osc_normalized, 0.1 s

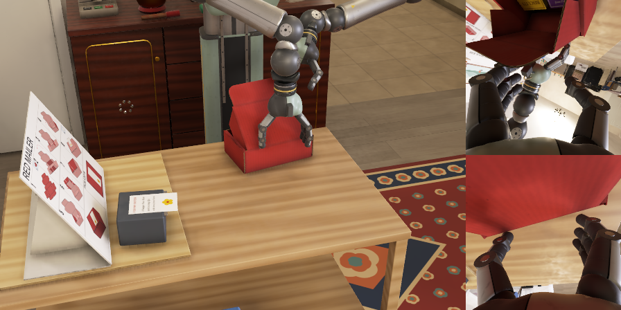R 628 5 89, 1 0 -100, 0 100 0, 104, tips 0 -62 145, 23 60 147, 0 60 147, -23 60 147. L 498 72 207, 79 -43 -44, 32 90 -31, 74, tips 0 47 145, 23 -45 146, 0 -45 147, -23 -45 146. Base. Camera 2075 -401 934, -85 15 -51, 19 98 -2

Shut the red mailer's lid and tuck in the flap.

[0.000, 0.001, 0.030, 0.000, 0.000, 0.000, -0.65, 0.000, 0.000, 0.000, 0.000, 0.000, 0.000, 0.000, 0.000, 0.000, 0.000, 0.000, 0.000, 0.000, 0.000, 0.000, 0.000, 0.000, 0.000, -0.18, 0.000, 0.000, 0.000, 0.000, 0.000, 0.000, 0.000, 0.000, 0.000, 0.000, 0.000, 0.000, 0.000, 0.000, 0.000]
